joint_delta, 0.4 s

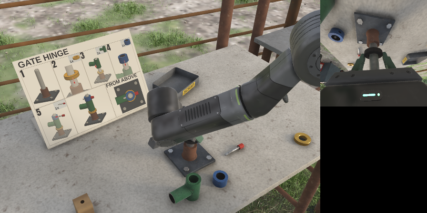R joints -17 53 71 -31 76 -48, 626 -5 104, -13 -56 -82, 98 -21 0, 52. Torso joints 481. Camera 363 615 742, 40 -67 -62, -86 -52 0

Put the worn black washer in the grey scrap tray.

R499451471508569461490
